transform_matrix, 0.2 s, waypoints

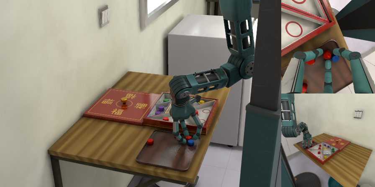R 160 88 25, -21 -7 -97, -74 66 11, 34, tips 0 -25 152, 22 12 152, -22 13 152. Base. Camera -495 1176 820, 57 -70 -43, -79 -61 -4
matrix: -0.639 -0.739 -0.214 0.160 -0.744 0.664 -0.071 0.088 0.195 0.114 -0.974 0.025; gripper: 0.034; thumb: 0.000 -0.025 0.152; index: 0.022 0.012 0.152; middle: -0.022 0.013 0.152
base: 0.000 0.000 0.000

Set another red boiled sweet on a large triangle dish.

matrix: -0.646 -0.733 -0.213 0.161 -0.738 0.671 -0.069 0.088 0.194 0.113 -0.975 0.024; gripper: 0.026; thumb: 0.000 -0.021 0.152; index: 0.018 0.010 0.152; middle: -0.018 0.010 0.152
base: 0.001 0.000 0.000
